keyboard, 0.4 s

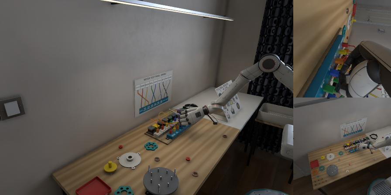R 260 647 1205, -63 53 57, -69 -3 -73, 0, tips 23 56 154, 26 76 156, 9 62 101, -14 57 90, -31 56 81. Base. Camera 717, 0 35 94, 100 -1 0

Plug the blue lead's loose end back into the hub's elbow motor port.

> d1 r11 s1 z16 thumb -1 -21 2 index -3 22 2 middle 0 0 3 ring 0 0 3 little 0 0 3
